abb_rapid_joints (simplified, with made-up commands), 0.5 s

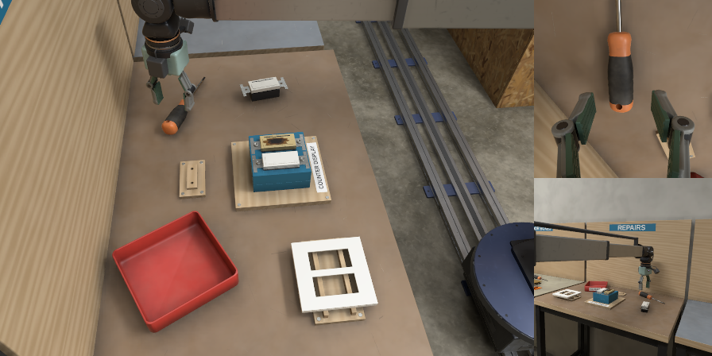R joints 10 88 282 277 1 -87 103, 1061 -172 69, 3 1 -100, -92 38 -2, 58. Torso joints 701. Base. Camera 944 572 700, -7 -63 -77, -99 11 0
MoveAbsJ [9.9,88.1,282.3,277.3,1.1,-86.6,102.6], v10, fine, tool0;
g_MoveTo 57.8;
Set_torso [701.2];
Set_base [0.0,0.0,0.0];

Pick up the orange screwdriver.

MoveAbsJ [9.9,87.2,287.1,282.1,0.1,-87.2,103.4], v40, fine, tool0;
Set_base [0.1,0.0,0.0];
